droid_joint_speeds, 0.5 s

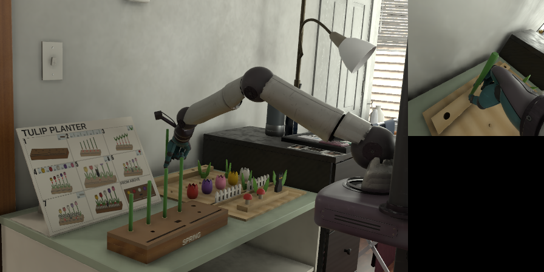R joints -14 66 -32 54 3 30 73, 817 -50 80, 31 18 -93, 50 -86 0, 10, tips 15 29 125, 15 65 126, 7 44 74, -10 40 66, -21 39 60. Torso joints 613. Base. Camera -331 1245 495, 60 -78 -17, -79 -61 5

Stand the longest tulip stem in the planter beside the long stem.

[0.00, 0.00, 0.00, 0.00, 0.00, 0.00, 0.00, 1.00, 0.000, 0.022, 0.000, 0.004, -0.027, -0.001, 0.000, 0.000, 0.000, 0.000, 0.000, 0.000, 0.000, 0.000, 0.000, 0.000, 0.000, 0.000, 0.000]
